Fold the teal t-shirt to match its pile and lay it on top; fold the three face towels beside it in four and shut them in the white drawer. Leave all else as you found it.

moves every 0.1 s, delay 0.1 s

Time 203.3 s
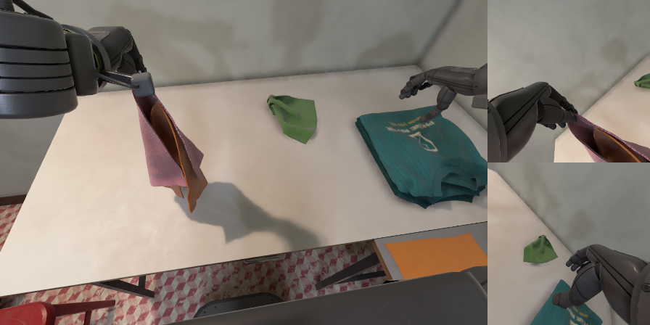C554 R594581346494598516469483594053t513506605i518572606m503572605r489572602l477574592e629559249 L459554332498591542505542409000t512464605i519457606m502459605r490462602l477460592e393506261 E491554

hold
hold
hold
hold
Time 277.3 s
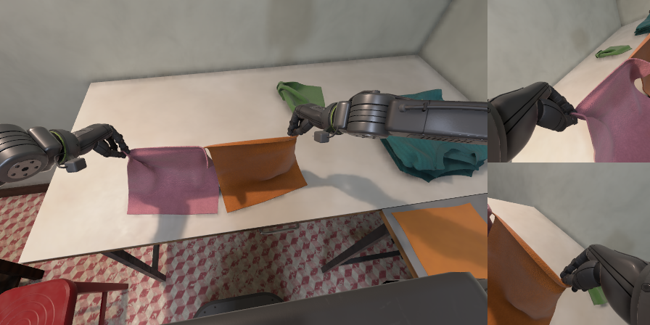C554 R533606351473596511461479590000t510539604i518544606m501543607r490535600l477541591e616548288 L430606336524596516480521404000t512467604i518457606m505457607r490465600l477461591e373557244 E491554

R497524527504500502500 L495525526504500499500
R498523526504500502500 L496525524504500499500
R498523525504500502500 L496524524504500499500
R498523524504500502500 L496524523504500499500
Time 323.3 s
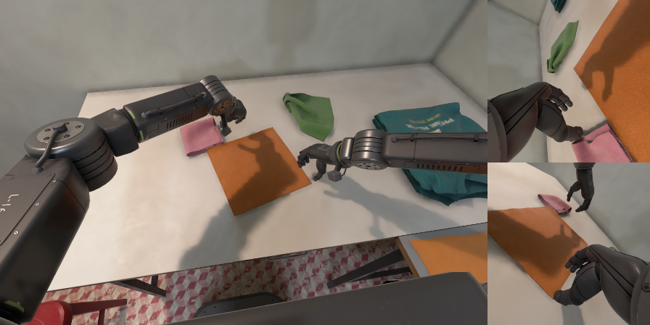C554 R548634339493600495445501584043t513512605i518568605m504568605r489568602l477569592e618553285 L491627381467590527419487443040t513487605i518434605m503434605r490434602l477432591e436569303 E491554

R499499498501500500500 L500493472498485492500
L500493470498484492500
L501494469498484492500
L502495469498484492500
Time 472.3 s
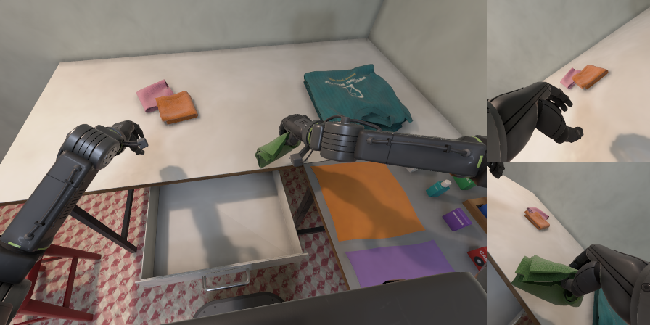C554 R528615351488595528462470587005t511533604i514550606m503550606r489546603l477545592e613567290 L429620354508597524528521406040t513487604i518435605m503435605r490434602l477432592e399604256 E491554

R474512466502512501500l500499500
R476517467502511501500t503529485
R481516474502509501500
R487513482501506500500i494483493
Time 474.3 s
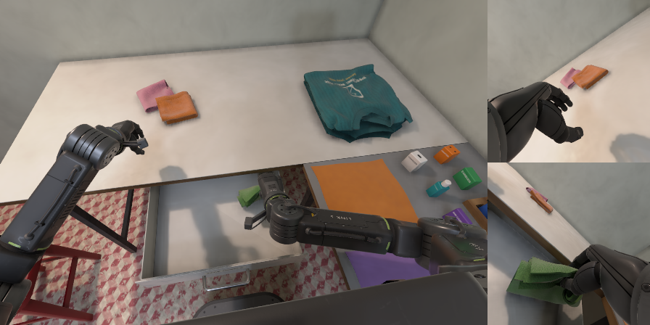C554 R515648333495593536486463592004t511533604i515550606m502549606r489543603l477543592e595606279 L429620354508597524528521406040t513487604i518435605m503435605r490434602l477432592e399603256 E491554

hold
hold
R501499500
hold
R501499500
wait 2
R501502496
R501504493
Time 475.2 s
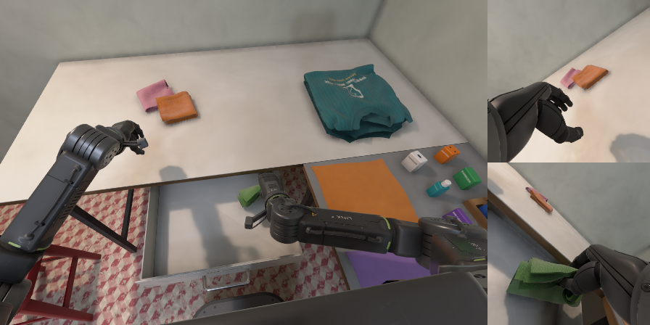C554 R515648333495593536486463592004t511533604i515550606m502549606r489543603l477543592e595605279 L429620354508597524528521406040t513487604i518435605m503435605r490434602l477432592e399603256 E491554

R502508488499500500500
R503511485498500500500
R503513483497500500500
R503514482496500500500
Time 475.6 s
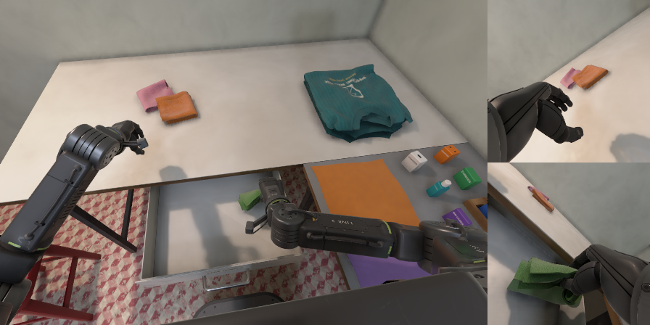C554 R516650330495593535486464592004t511533604i515550606m502549606r489543603l477543592e595606277 L429620354508597524528521406040t513487604i518435605m503435605r490434602l477432592e399603256 E491554

R502514482495500500500
R502514482495500500500
R502515482494500499500
R503515483493500499500
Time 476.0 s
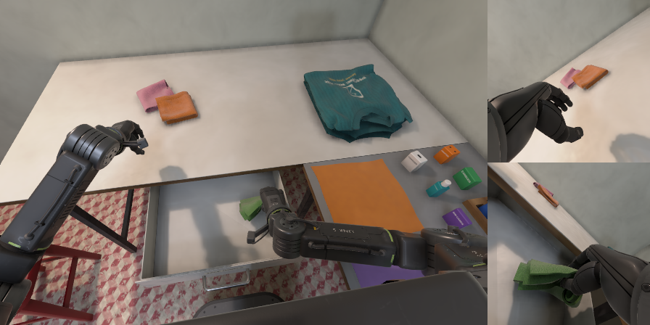C554 R517655324495595531486469594004t511532604i514550606m502549606r489543603l477543592e596607274 L429620354508597524528521406040t513487604i518435605m503435605r490434602l477432592e399604256 E491554

R503515484493500499500t506530484
R503515484492500499500e500501499
R503516483492500499500e500501499
R503515484492501499500e499501499
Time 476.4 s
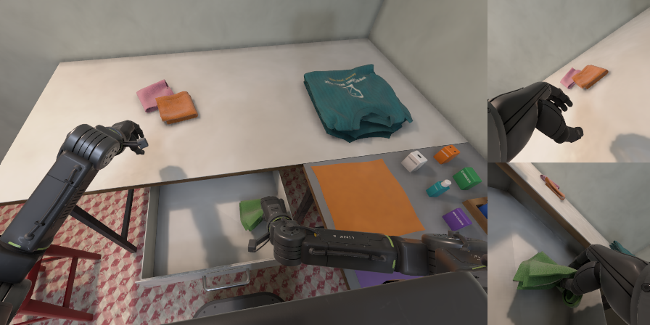C554 R518661319496597523485477596004t511532604i514550606m502549606r489543603l477543592e596608273 L429620354508597524528521406040t513487604i518435605m503435605r490434602l477432592e399604256 E491554

R503516484491501498500
R502515484491500498500
R502513486492500499500
R501509489494500499500i502481492
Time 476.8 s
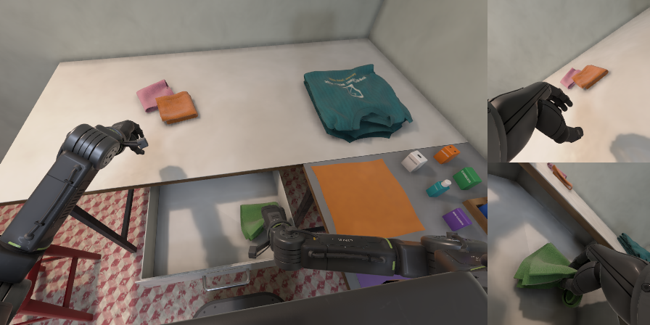C554 R518666313498599513486487598004t511532604i514549606m502549605r489543603l477543592e596608272 L429620354508597524528521406040t513487604i518435605m503435605r490434602l477432592e399603256 E491554

R501506493
R501503497498500500500
hold
hold
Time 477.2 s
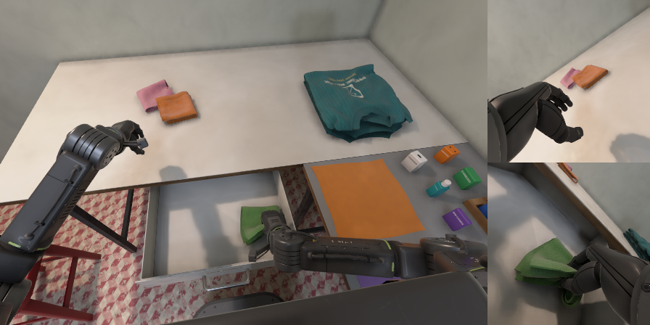C554 R519669310499600508485492599004t513532605i518549606m502549605r489543603l477543592e596609271 L429620354508597524528521406040t513487604i518435605m503435605r490434602l477432592e399604256 E491554

R500499499
hold
hold
R500496498t503527487i499485494m501493497r500501500l499502501
R501491497499499499500t501507497i500500499m501505500r500507500l497511502
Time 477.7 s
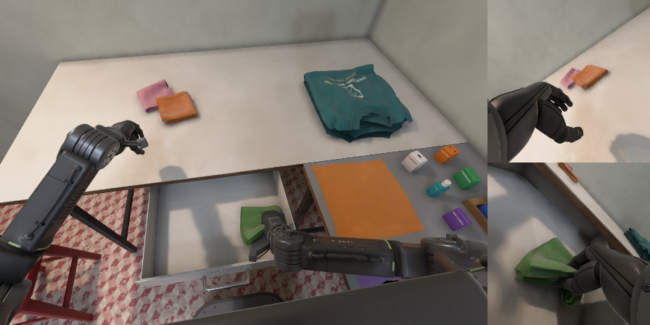C554 R519669310498600507486493599004t513532605i518549606m503549605r489543603l477543592e596609271 L429620354508597524528521406040t513487604i518435605m503435605r490434602l477432592e399604256 E491554

R501483497t500483501i500517500m501514500r499522500l499521502
R501476498498500499500t499474500i499521499m501518500r500525500l500524500
R500472500t500473499i499520499m500515500r501518499
R501471503500499500500t500486499i499510499m500511500r501509499l501509498
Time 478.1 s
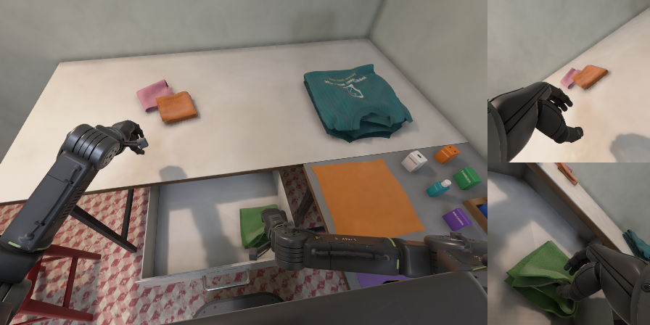C554 R519663309499600506485494599038t512514605i518566606m504564606r489566603l475566594e597608272 L429620354508597524528521406040t513487604i518435605m503435605r490434602l477432592e399604256 E491554

R502471507t500496500r501504499l502506498e506489511
R503472509501498500500t500501500
R504472511501498500500
R505474512501497500500l500501500
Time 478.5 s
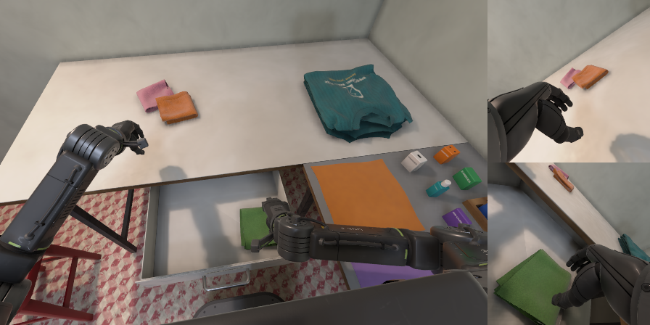C554 R520654312499600506483494598053t513506605i517572605m503572606r490572602l477574592e599605275 L429620354508597524528521406040t513487604i518435605m503435605r490434602l477432592e399604256 E491554

R505474512
R506475512502497500500
R506476513502497501500
R507476513502497501500
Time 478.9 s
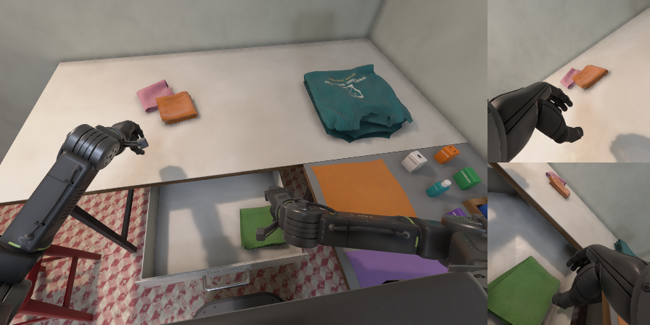C554 R521645316499600508480492598053t513507604i517572605m503572606r490572602l477575592e602600278 L429620354508597524528521406040t513487604i518435605m503435605r490434602l477432592e399604256 E491554

R508477514502497502500
R509477514502497502500
R510478515502496502500
R511478516503496502500
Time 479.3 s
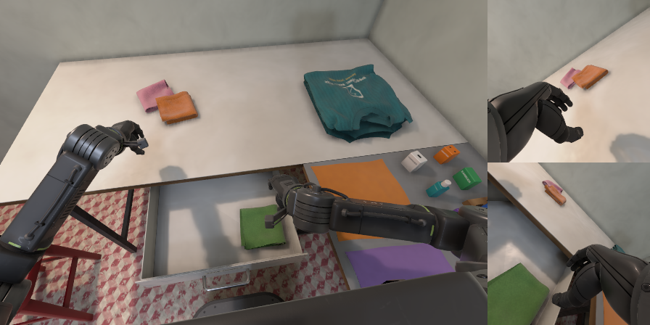C554 R524637321497599510477490597053t513507604i517572605m503572606r490572602l477575592e605595279 L429620354508597524528521406040t513487604i518435605m503435605r490434602l477432592e399604256 E491554

R512478516503496503500
R513478517503496504500
R514480518503495504500
R514480519503495504500
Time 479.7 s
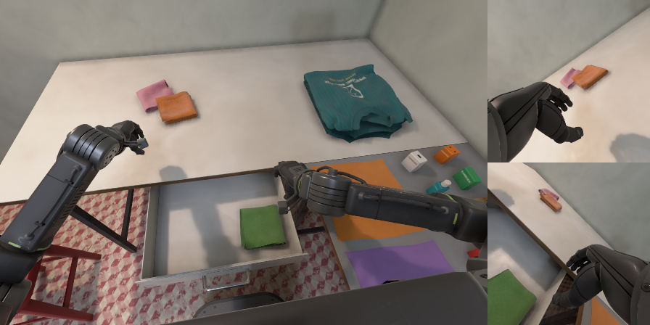C554 R528630327493599512473486595053t513507604i517572605m503572606r490572602l477574592e610588279 L429620354508597524528521406040t513487604i518435605m503435605r490434602l477432592e399604256 E491554

R515481519503495504500
R515482519503495504500
R514485517503496503500
R511488513503496503500
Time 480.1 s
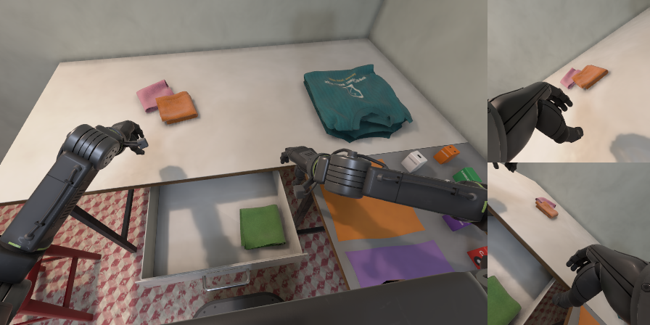C554 R532624334487598515467482593053t513507604i517572605m503572606r490572602l477574592e616580278 L429620354508597524528521406040t513487604i518435605m503435605r490434602l477432592e399604256 E491554

R507493508
hold
hold
hold
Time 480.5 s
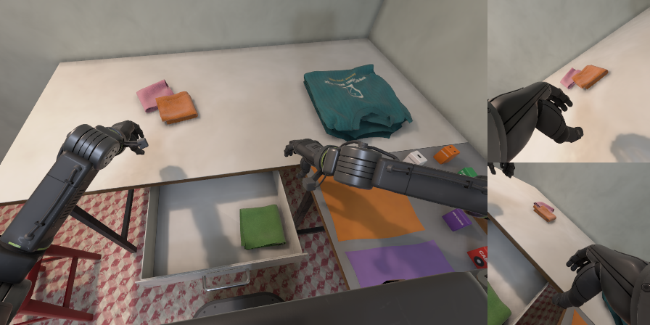C554 R535622337485597516465479591053t513507604i517572605m503572606r490572602l477574592e618576277 L429620354508597524528521406040t513487604i518435605m503435605r490434602l477432592e399604256 E491554

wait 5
R500500498 B503500500
B512502500
B524504500
B535505501
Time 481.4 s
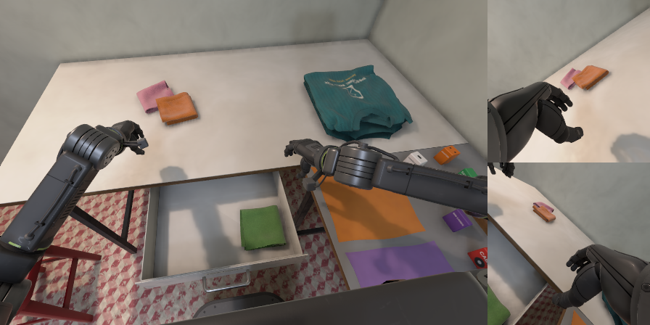C554 R535622337485597517465479591053t513507604i517572605m503572606r490572602l477574592e618576278 L429620355508597524528521406040t513487604i518435605m503435605r490434602l477432592e398604258 E491554

B544506501
B549507501
B550507501
B548507501
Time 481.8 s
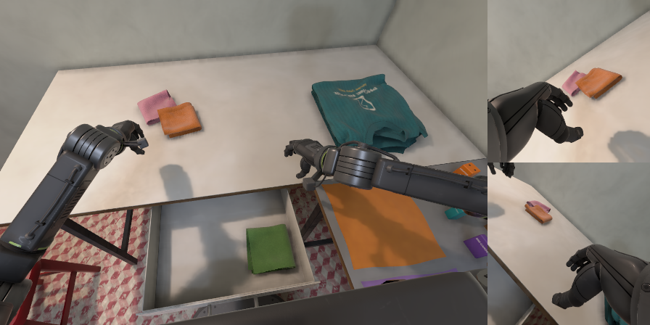C554 R535622337485597516465479591053t513507604i517572605m503572606r490572602l477574592e618576277 L429621354508597524528521406040t513487604i518435605m503435605r490434602l477432592e399604256 E491554

R500498497 B542506500
B534505500
B523503500
B510501500
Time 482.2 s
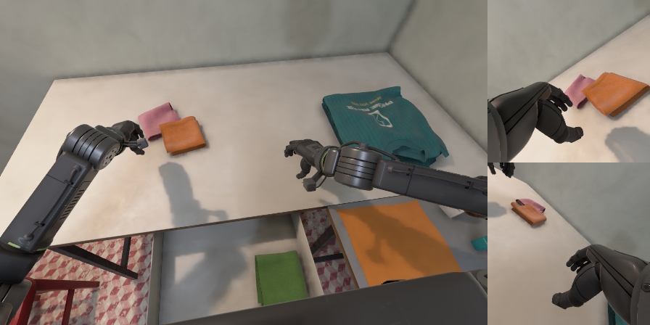C554 R535622336485597516465479592053t513507604i517572605m503572606r490572602l477574592e619576275 L429621353508597524528520406040t513487604i518435605m503435605r490434602l477432592e399603255 E491554

hold
hold
hold
hold
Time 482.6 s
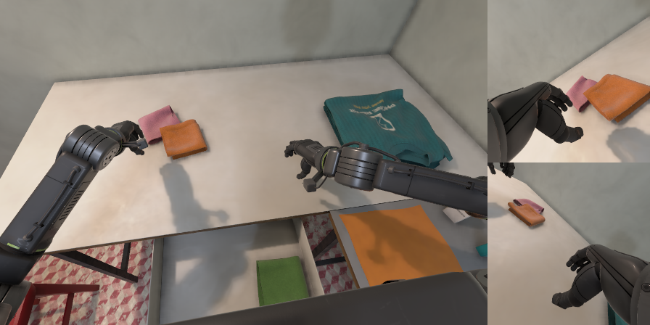C554 R535621336485597517465479591053t513507604i517572605m503572606r490572602l477574592e618576277 L429620354508597524528521406040t513487604i518435605m503435605r490434602l477432592e398604256 E491554

hold
hold
hold
R490499500t500501500i501499500l500499500 L495497496500501500500t500502500i500498500m500498500r500498500l500498500
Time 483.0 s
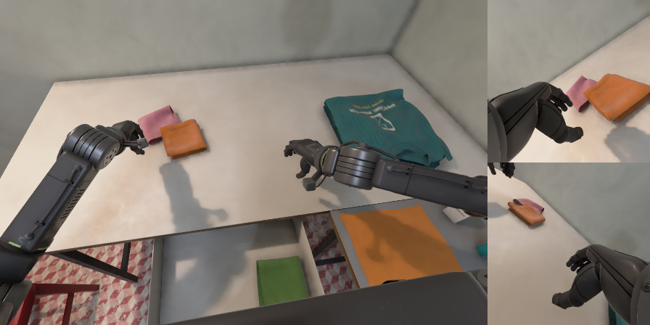C554 R535622337485597516465479591053t513507604i517572605m503572606r490572602l477574592e618576276 L429621354508597524528521406040t513487604i518435605m503435605r490434602l477432592e399604256 E491554

R478499504m500499500 L489496494499503500500t500505500i500494500m500494500r500494500l500496500
R462499509i500499500 L480495492498506500500t500505500l500496500
R451499512499499499500 L475494489498508500500l500497500
R444499513 L472493487498510500500
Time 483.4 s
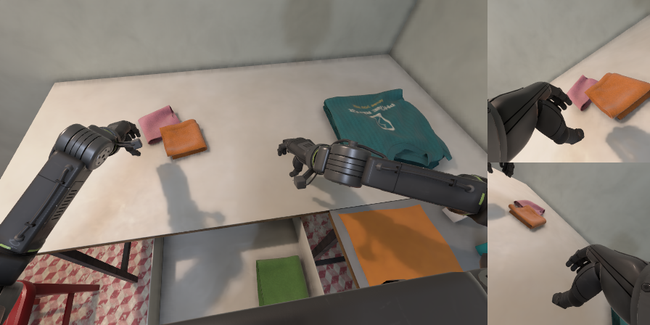C554 R529622338485597516465479592051t513507604i518572605m503571606r490572602l477573592e613581281 L426619353509597522525520405048t513491604i518430605m503430605r490429602l477429592e396602254 E491554

R443498514 L472492485498511500500
R443498515e447523535 L474492485498512500500
R445498515500499500500 L476492485498512501500
R446499516499499499500 L477494486498513501500
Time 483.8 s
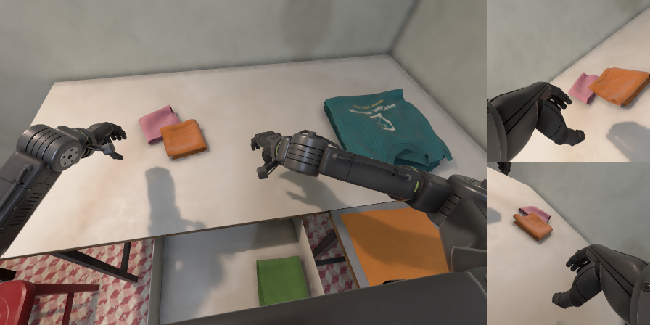C554 R510622344486598515464481591051t513507604i517571605m503571606r490572602l477573592e597592293 L417617348511598519513518402050t513492604i518429605m503429605r490428602l477427592e388595248 E491554

R447498517 L479495486498514502500
R448499517499499499500 L481495486498514502500
R449499518 L483496486498515502500
R450501519500499499500 L485497486498516502500
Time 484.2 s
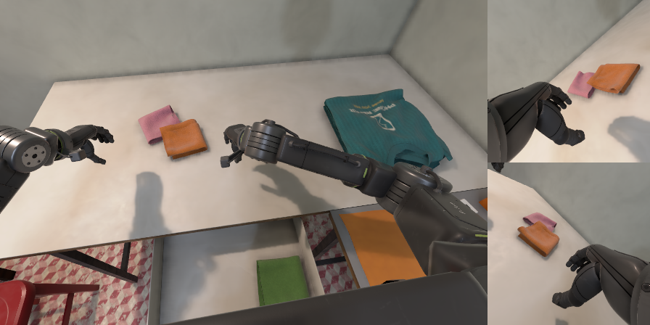C554 R492622350487598513463482591051t513507604i517571605m503571606r490572602l477573592e579595302 L410616344512598515497515401050t513492604i518429605m503429605r490428602l477427592e382587243 E491554

R451504519e449496515 L487498486499517503500
R453510520500499499500 L488499486499518504500
R454514521500500499500 L489499485500519505500
R456518522500500498500 L491499485500520505500
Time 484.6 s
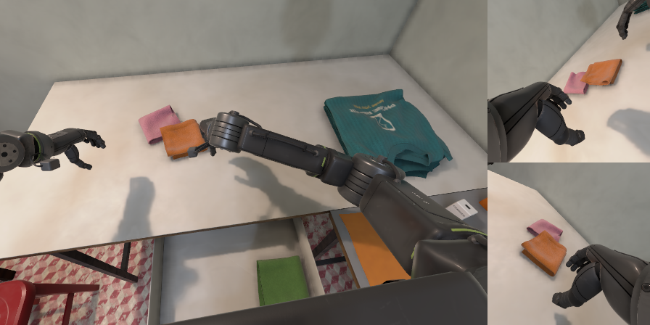C554 R475623356488599513462484591051t513507604i517571605m503571606r490572602l477573592e561595308 L405615339511599511477513404050t513492604i518429605m503429605r490428602l477427592e379582239 E491554

R458520522500500498500 L493499485500520505500
R465519519 L494499487501518505500
R473515515500499499500 L497499490501515504500
R485510509 L499499493
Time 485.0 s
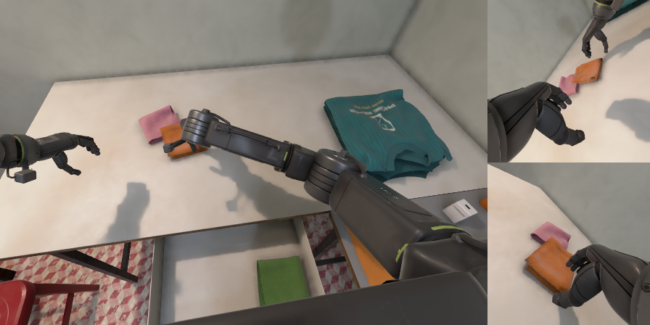C554 R460630364491599512461486591051t513507604i517571605m503571606r490572602l477573592e544593309 L401616334507599509455511411050t513492604i518429605m503429605r490428602l477427592e378578237 E491554

L500499496500504502500
R500501501 L501499498
hold
hold
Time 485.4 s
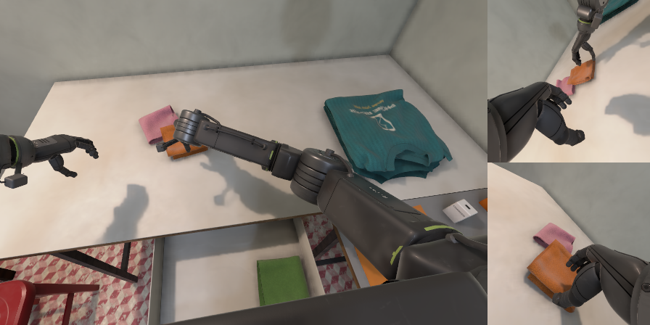C554 R456632366491599511460486591051t513507604i517571605m503571606r490572602l477573592e539592308 L401616333505599509448511415050t513492604i518429605m503429605r490428602l477427592e377578236 E491554

hold
hold
R502499500
L502499498
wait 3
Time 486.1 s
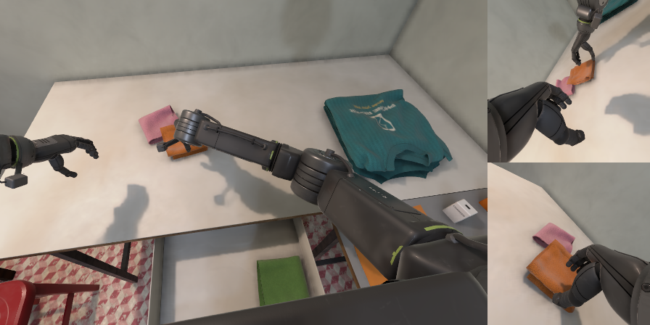C554 R456632366491599512461486591051t513507604i517571605m503571606r490572602l477573592e539592308 L401616333505599509448510415050t513492604i518429605m503429605r490428602l477427592e377578236 E491554

R501502500500501500500
R501505501500502500500
R500510502500503500500
R500514503499503500500
R500516502
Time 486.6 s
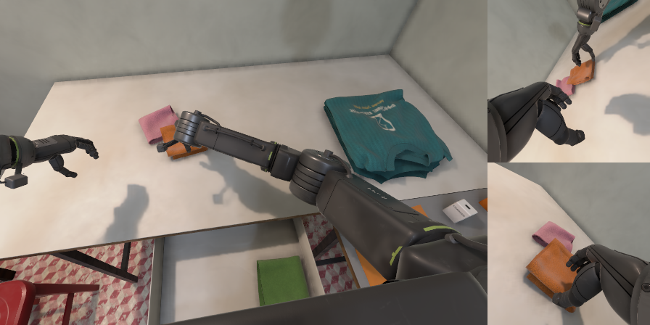C554 R456634367492599512462486592051t513507604i517571605m503571606r490572602l477573592e538593308 L401616333505599509448510415050t513492604i518429605m503429605r490428602l477427592e377578236 E491554

R501517501
R501517500500501500500
R501516500
R501514499e496500499
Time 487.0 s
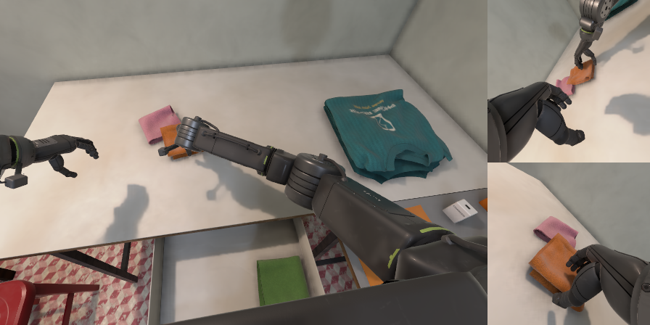C554 R456640368492599511464487592051t513507604i517571605m503571606r490572602l477573592e536594306 L401616333505599509448510415050t513492604i518429605m503429605r490428602l477427592e377578236 E491554

R501511499e497497502
hold
hold
hold
